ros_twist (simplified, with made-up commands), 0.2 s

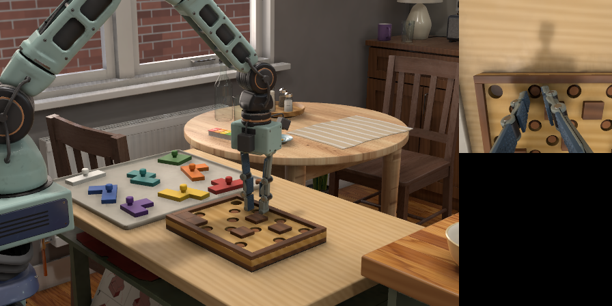R 506 -167 48, -1 -1 -100, 26 -97 0, 26. Base. Camera -434 -1195 578, 62 73 -29, 76 -65 -1

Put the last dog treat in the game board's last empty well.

twist: {linear: {x: 0.026, y: 0.027, z: 0.055}, angular: {x: 0.00, y: 0.00, z: -0.04}}
gripper: {position: 0.026}
cmd_vel: {linear: {x: 0.000, y: 0.000}, angular: {z: 0.00}}
